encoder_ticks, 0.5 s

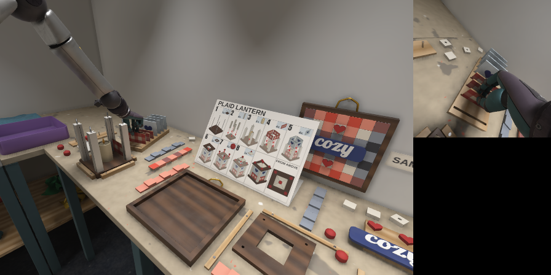R joints -23 60 -8 87 -49 -13 48, 641 224 74, 6 3 -100, 90 44 7, 0, tips 15 40 124, 23 54 125, 6 54 125, -10 40 60, -21 40 54. Torso joints 777. Base. Camera 239 -646 466, 67 62 -41, 69 -72 4
1783,2736,1960,3035,1493,1903,2590,0,15,40,124,23,54,125,6,54,125,-10,40,60,-21,40,54,777,0,0,2048

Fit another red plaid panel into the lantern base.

1803,2706,1990,3046,1465,1929,2596,0,17,58,117,21,45,121,6,45,121,-11,42,56,-21,42,51,777,0,0,2048
